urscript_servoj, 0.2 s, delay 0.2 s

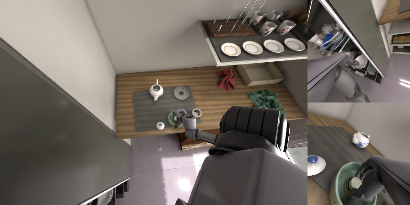R joints -37 16 88 -34 -33 81, 205 -430 62, 0 -1 -100, 73 -69 0, 31, tips 15 22 124, 22 68 126, 5 68 125, -12 43 56, -28 40 51. L joints -53 2 115 0 -30 2, 130 280 111, -9 0 -100, -100 0 9, 96, tips 15 12 123, 26 -105 124, 5 -106 125, -16 -106 122, -40 -102 103. Torso joints 745. Base. Head -60 63. Camera 192 -54 988, 23 -39 -89, -86 -51 0
servoj([-0.6421, 0.2764, 1.5384, -0.5865, -0.5697, 1.4143]) # right
rq_move(173) # right
set_thumb([0.015, 0.022, 0.124]) # right
set_index([0.022, 0.068, 0.126]) # right
set_middle([0.005, 0.068, 0.125]) # right
set_ring([-0.012, 0.043, 0.056]) # right
set_little([-0.028, 0.040, 0.051]) # right
servoj([-0.9242, 0.0410, 1.9998, 0.0080, -0.5175, 0.0327]) # left
rq_move(0) # left
set_thumb([0.015, 0.012, 0.123]) # left
set_index([0.026, -0.105, 0.124]) # left
set_middle([0.005, -0.106, 0.125]) # left
set_ring([-0.016, -0.106, 0.122]) # left
set_little([-0.040, -0.102, 0.103]) # left
set_torso([0.745])
set_base([0.000, 0.000, 0.0000])
set_head([-1.0396, 1.1027])

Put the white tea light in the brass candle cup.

servoj([-0.6219, 0.2676, 1.4847, -0.6214, -0.5377, 1.4449]) # right
rq_move(170) # right
set_thumb([0.015, 0.021, 0.124]) # right
set_index([0.022, 0.069, 0.126]) # right
set_middle([0.005, 0.069, 0.125]) # right
set_little([-0.027, 0.039, 0.052]) # right
servoj([-0.9242, 0.0414, 1.9998, 0.0098, -0.5178, 0.0321]) # left
set_base([0.000, 0.000, -0.0001])
set_head([-1.0369, 1.1026])
